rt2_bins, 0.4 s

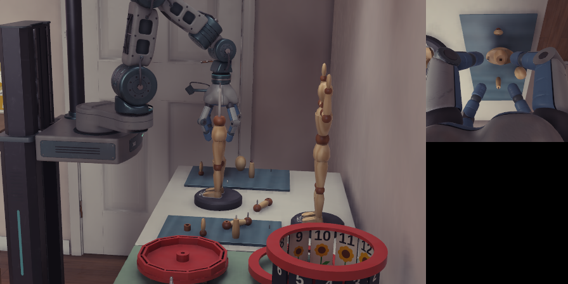R 435 35 147, -1 -1 -100, 71 70 -1, 67, tips 0 -43 157, 43 0 157, 0 43 157, -43 0 157. Base. Camera 620 -1902 631, -10 96 -25, 99 11 1

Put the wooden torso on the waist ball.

0 127 133 96 128 128 128 148 128 128 128 128 128 128 128 128 128 128 128 128 128 128 128
